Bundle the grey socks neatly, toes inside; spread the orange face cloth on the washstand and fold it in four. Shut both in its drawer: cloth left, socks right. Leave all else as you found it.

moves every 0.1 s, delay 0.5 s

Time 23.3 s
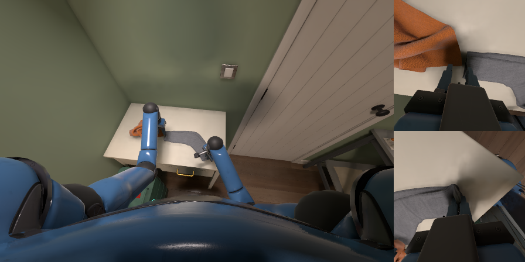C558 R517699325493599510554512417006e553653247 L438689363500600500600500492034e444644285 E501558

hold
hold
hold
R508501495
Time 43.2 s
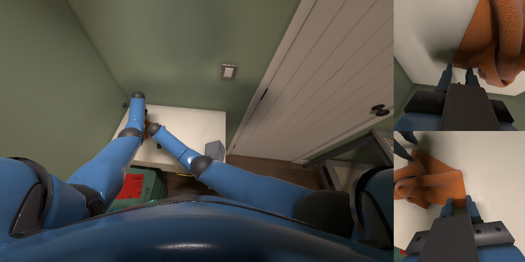C558 R436693365482587547594500535032e505626286 L396693392471596504487500401034e431619314 E501558

hold
R497503499500500501490 L500503496500500500490
R493503499499500503490 L499503493500500500490
R491503498499500504490 L499503491500500499490
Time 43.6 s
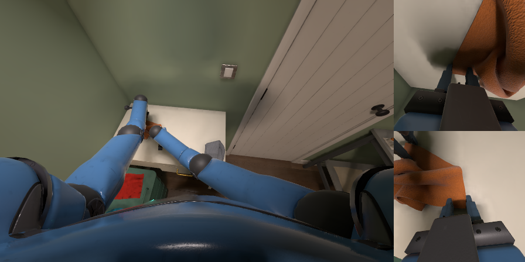C558 R436697365482586547594500535032e504625287 L396697393469595505487501401034e431618316 E501558

R492503499499500503490 L498503490
R495502499500500502490 L499503494499500500490
R499502500500500500493 L499503497499500500490
R500503500500500500494 L500503499500500500492
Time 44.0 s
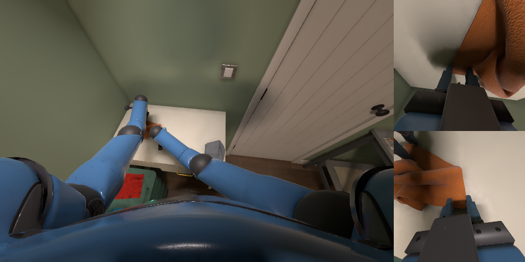C558 R435697365480586547594502535031e504624287 L396697392469595505487501401034e431620314 E501558

L500503499500500500493
hold
R501503500
hold
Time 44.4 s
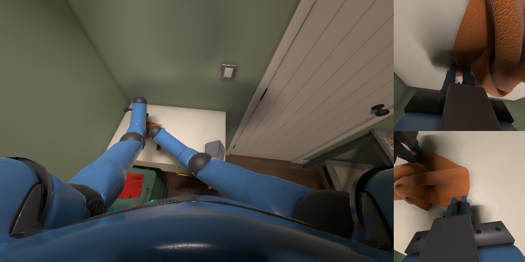C558 R432697365477585547593506535005e503624288 L396697389469595505487501401014e431623311 E501558

hold
R506488502500496496500 L503489500501500498500
R511474505501492492500 L507474502504501496500
R516465508503491490500 L511465505506501496495
R521465509503490489500 L514465505507501496500
R526465512503489488500 L519465507508501495500
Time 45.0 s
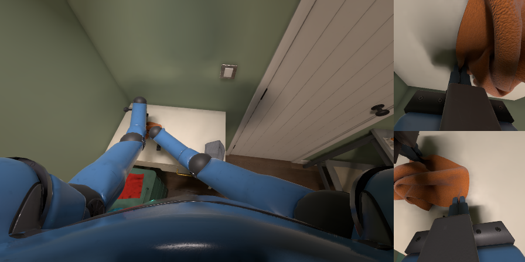C558 R432697365476585547593506535005e504624288 L396697389469595505487501401006e431624310 E501558

R531466515503487487500 L522466508509501494500
R534466518504487486500 L524467510510501494500
R535466519504486486500 L524467511510501494500
R536466518504486485500 L524466510509501493500
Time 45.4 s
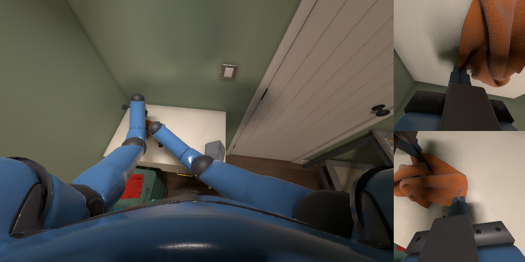C558 R439684368482586547588493547004e508628286 L401684391474596514486510402006e433629305 E501558

R537466518504487485500 L525466510510501493500
R537467518504487486500 L526467511510502494500
R538468519504487487500 L526468510509502494500
R539471520503488487500 L527470511509501494500
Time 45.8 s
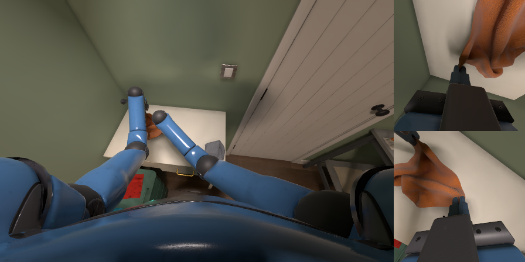C558 R453669375489587549573473563004e513630288 L411670395483594528486526404004e435632302 E501558

R540474521503489488500 L528473511508501495500
R541476522503490489500 L528476511508501495500
R542477522503490490500 L529477511508501495500
R542477522503490490500 L529477511508501496500
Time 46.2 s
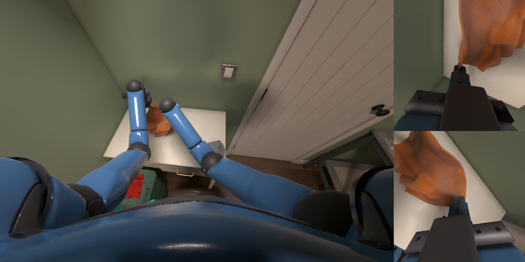C558 R467656382496585552554458572004e517630292 L420657399491591540486538409004e438632302 E501558

R541477521503491489500 L529477511507501496500
R542477522503491489500 L529477511507501495500
R539479520503491491500 L527478510507501495500
R524487512502494494500 L516486506
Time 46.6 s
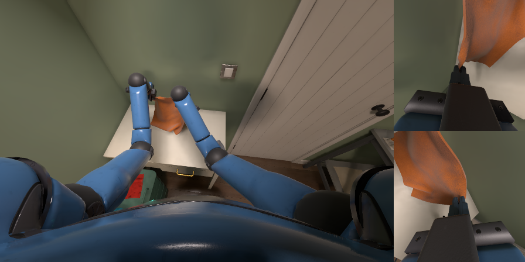C558 R485645392502583556533447578004e523628297 L432645404499586551489550414004e441631304 E501558

R508495504 L506495502502500499500
hold
hold
hold
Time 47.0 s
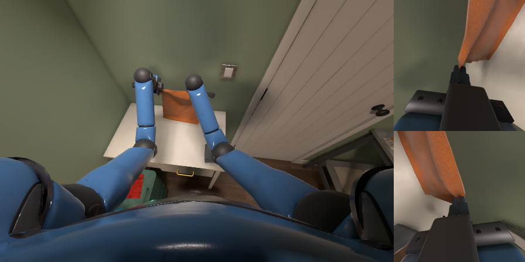C558 R505634403505579561511439579004e529626303 L446634410506580560492561421004e445629306 E501558

hold
hold
R501500499
hold
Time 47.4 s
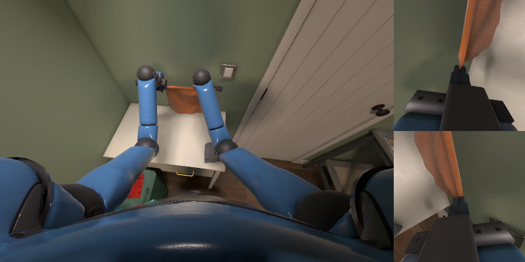C558 R507633404506579561508438578004e529626303 L448633410506579562492562422004e445629306 E501558

hold
hold
hold
hold
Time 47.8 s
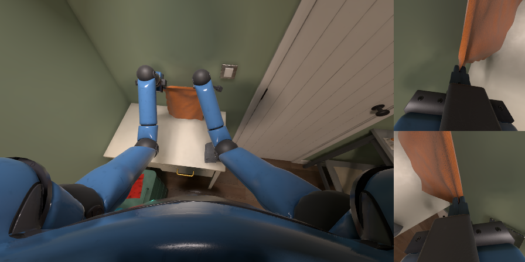C558 R507633404506579561508438578004e529626303 L448633410506579562492562422004e445629306 E501558

hold
hold
hold
hold
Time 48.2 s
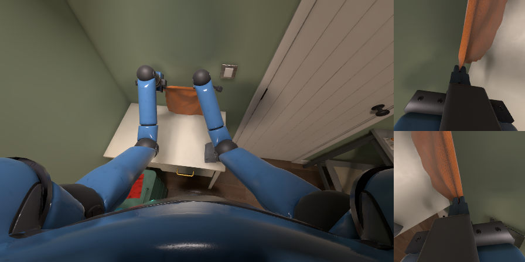C558 R507633404506579561508438578004e530626303 L448633410506579562492562422004e445629306 E501558

hold
hold
hold
R498516485496500500500 L497515485497500501500
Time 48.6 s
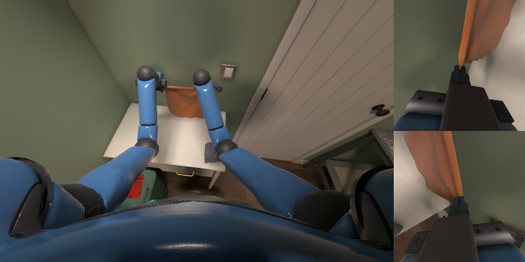C558 R507633404506579561508438578004e529626303 L448633410506579562492562422004e445629306 E501558

R496531470493501501500 L494531470493500501500
R495536464492501501500 L494537464491500501500
R495534463491500501500 L495534463491500501500
R495534462490500501500 L495534462491500501500
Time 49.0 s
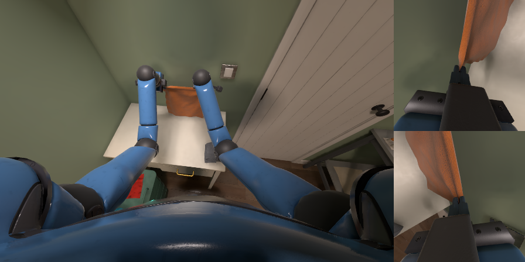C558 R507633404506579561508438578004e530626303 L448633410506579562492562422004e445629306 E501558

R496534462490500501500 L495534462490500501500
R496534463491500501500 L495534462490500501500
R496534463491500501500 L495534462490500501500
R495533461490500501500 L495533461490500501500
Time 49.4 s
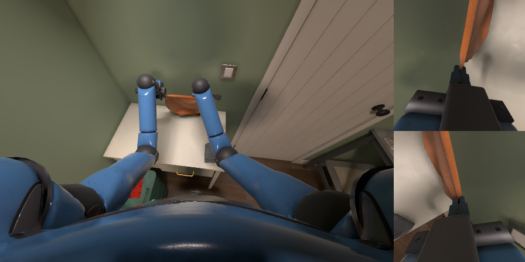C558 R505648390505585552510448585004e531634295 L446648396505585552491552415004e445637296 E501558

R495532461490500501500 L495532461491500502500
R496532461491500501500 L495532461490500502500
R496531460490500501500 L495531460490500501500
R496530459489500501500 L495530459489500501500
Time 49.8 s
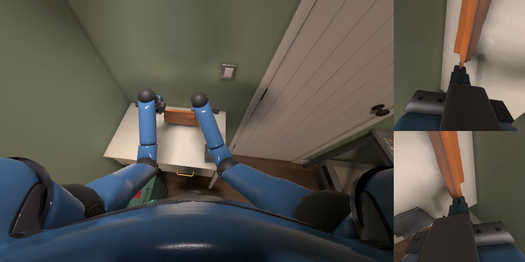C558 R503661375504591541510459591004e533641284 L444661381504591541491541409004e445644284 E501558

R495529458489500501500 L495529458489500501500
R495528457489500501500 L495528458489500501500
R495527457489500501500 L495527458489500502500
R495527457489500501500 L495527457489500502500
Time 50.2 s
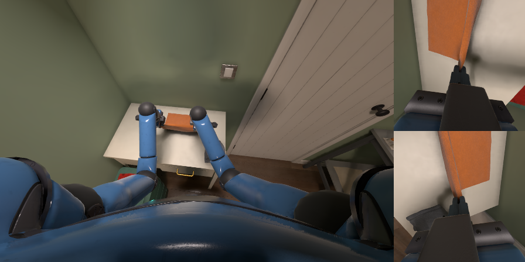C558 R501675358503596528511472595004e537646275 L442675364502596528490528405004e445649272 E501558

R496526461490500501500 L495525460489500501500
R497516476493500501500 L497515476
R499505492 L499505492
hold
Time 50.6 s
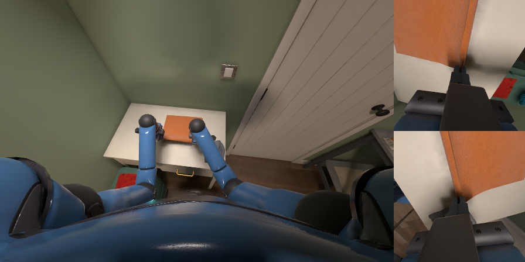C558 R499689337501599510511490599004e540649266 L440689344501599510490510401003e445651260 E501558

hold
R500500500500500500530 L500501500499500501530
hold
L500501500499500500500
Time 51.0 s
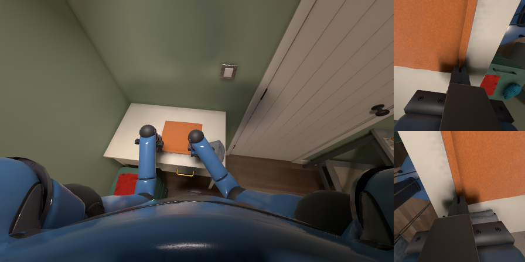C558 R498696327500600500511500599004e542650261 L439696333500600501490501401004e445652254 E501558

hold
hold
hold
hold
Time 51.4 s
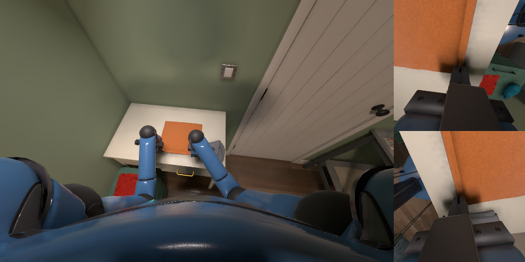C558 R498696326500600500511500599004e542650261 L439696332499600501490501401004e445652254 E501558

R500500500
hold
hold
R500500498 L500500499
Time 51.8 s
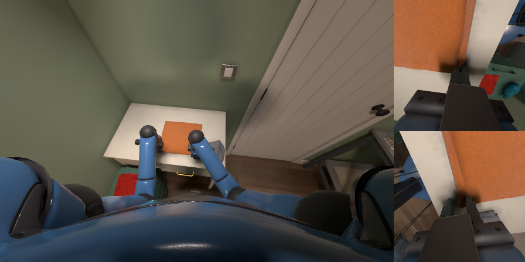C558 R498696326500600500511500599034e542650261 L439696332500600501490501401004e445652254 E501558

R500502490 L500501490499500500500
R499503481 L500502481
R498498477 L499499478
R498492478 L498493479
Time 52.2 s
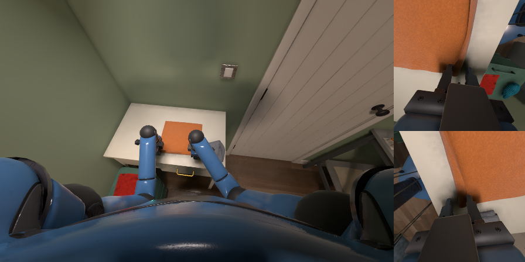C558 R498697326500600500511500599034e542650261 L439697332500600500490500401034e445652254 E501558

R498481485 L498481484
R499474496 L499473495
R501482520499500501500 L503482520
R504495543 L506495544
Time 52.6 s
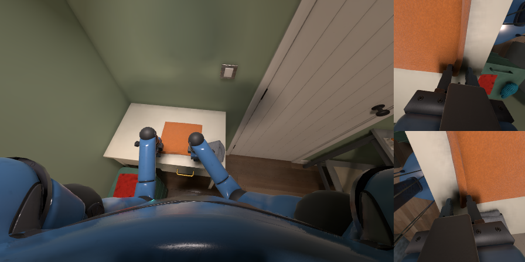C558 R498697319500600500511500599034e545651256 L439697326500600499490499401034e446653248 E501558

R506501554 L507501555
R506501555500500501500 L507502555499500500500
R506500554 L507502553
R506500553501500501500 L507501552
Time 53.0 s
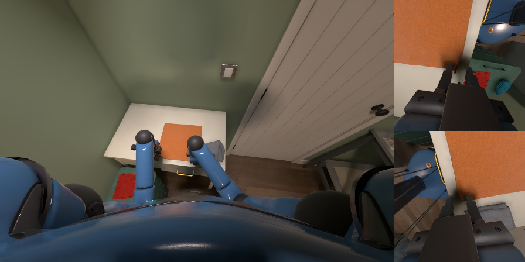C558 R497689317500600501511499599034e544651258 L438689324500600500490500401034e446653250 E501558

R506500553 L507500552
R506500553501500501500 L507500553
R505500554501500502500 L507501554
R505501553 L507502553
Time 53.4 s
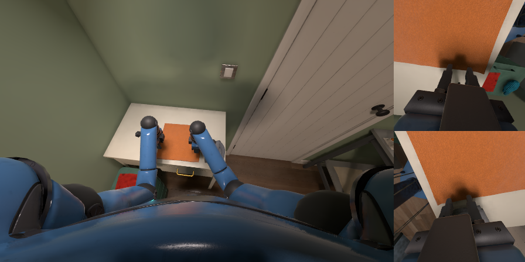C558 R499689339498600499511501599034e538646273 L441689345500600498490498401034e445649271 E501558

R505501549501500501500 L507502549
R505500545 L506501545
R503499533501500501500 L504499532
R501499515 L502499514
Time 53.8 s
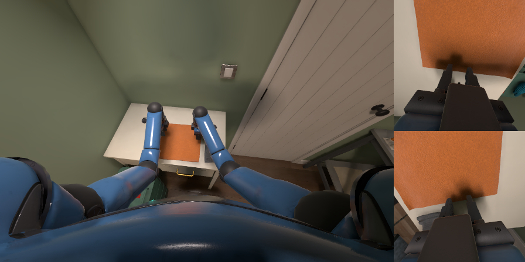C558 R502689366496600499511501599034e534636293 L444690372500600498490498401034e446639294 E501558

hold
L500499499
R500499499
R498501496501499498500 L497501495
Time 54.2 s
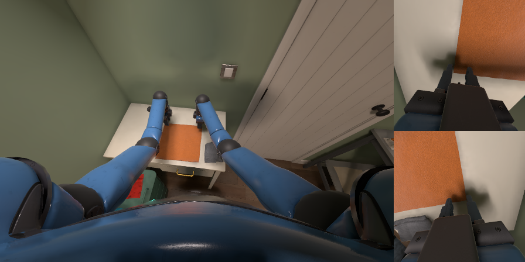C558 R504690384495600499511501599034e532620309 L447690391500600498490498401034e446623312 E501558

R494505489500498496500 L493504486500498500500
R493510487499498495500 L493509483
R496514493 L496514490500499500500
R499517498 L499517497
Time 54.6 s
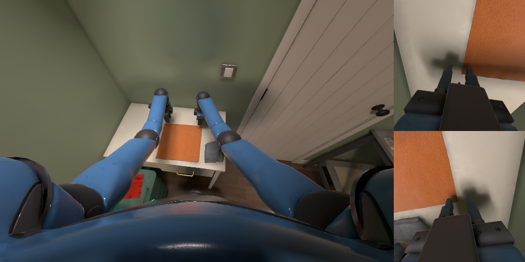C558 R504690386495600500511501599034e532619311 L447690392500600498490498401034e447622313 E501558

R501518500 L500519500
R501514500 L501515501
R500506500
R500503500 L500505499
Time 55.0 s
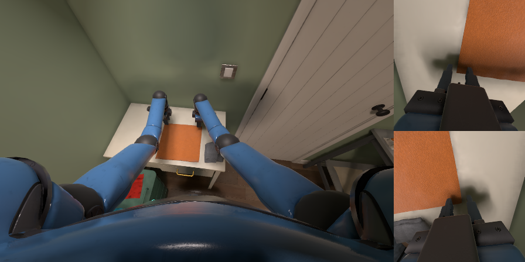C558 R502693382500600500508500600034e530621308 L445693387500600499491499400034e446628308 E501558

R500504500500499500500
R500503500
hold
hold
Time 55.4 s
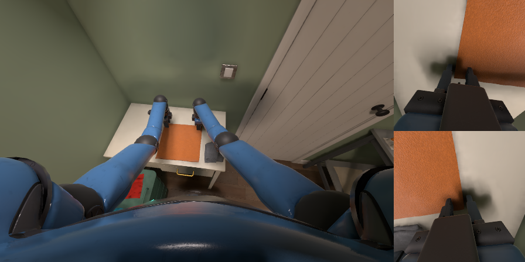C558 R501699382500600500508500600034e529619310 L444699387499600498492498400034e445626310 E501558

R500504497500500500466 L500506496500500500466
R500504493 L499505493
R499504491 L499505490
R499504491 L499505490
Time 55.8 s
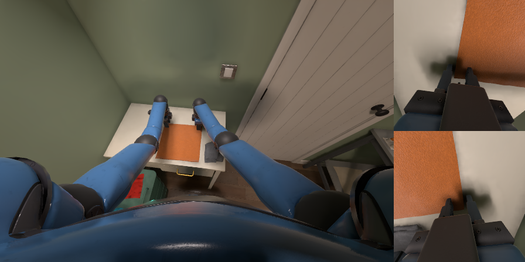C558 R501699382500600500508500600034e529619310 L444699387499600498492498400034e445627310 E501558

R500504493 L500505494
hold
hold
hold
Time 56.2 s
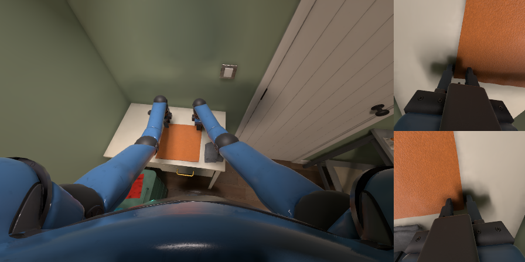C558 R501699380500600500508500600034e529623307 L444699385499600499492499400031e445629307 E501558

hold
hold
R499490493 L499491493
R498475484 L499476484
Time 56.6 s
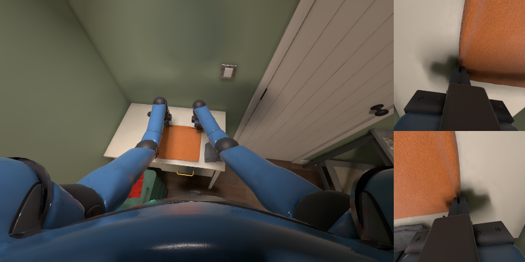C558 R501698379500600500507500600004e530624306 L444699384499600499492499400004e445631306 E501558

R498468477 L498468477
R498468472 L498468472500500500500
R497473467 L498473467501500500500
R496479465 L497479465502500500500
